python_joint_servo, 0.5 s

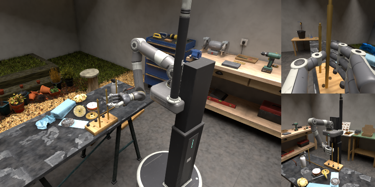R joints -6 70 11 130 -36 -105 102, 377 372 199, 16 99 0, 99 -16 0, 7, tips 0 -16 175, 30 13 178, 0 14 178, -30 14 177. Torso joints 894. Base. Camera -718 991 1024, 66 -56 -51, -64 -77 3
arm.servo_j([-0.101, 1.214, 0.192, 2.263, -0.629, -1.826, 1.773])
arm.gripper.move(0.007)
arm.move_thumb(0.000, -0.016, 0.175)
arm.move_index(0.030, 0.013, 0.178)
arm.move_middle(0.000, 0.014, 0.178)
arm.move_ring(-0.030, 0.014, 0.177)
torso.move(0.894)
base.move(0.000, 0.000, 0.000)

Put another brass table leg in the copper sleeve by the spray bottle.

arm.servo_j([0.066, 1.126, 0.081, 2.277, -0.716, -1.899, 1.889])
arm.gripper.move(0.000)
arm.move_thumb(0.000, 0.006, 0.164)
arm.move_index(0.030, 0.002, 0.174)
arm.move_middle(0.000, 0.003, 0.174)
arm.move_ring(-0.030, 0.003, 0.173)
